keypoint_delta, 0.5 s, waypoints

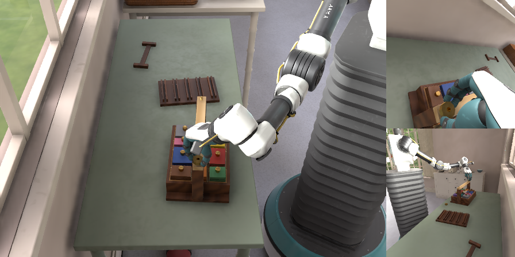R 13 848 751, -1 100 -1, -67 0 74, 21, tips 13 28 124, 23 65 125, 6 64 125, -10 42 56, -22 41 51. Base. Camera 1030, 0 70 71, 100 0 0

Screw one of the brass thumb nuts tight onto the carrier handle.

R499499499517500509485500492t500496500i500503500m500504500r500500501l500500500 B500500500
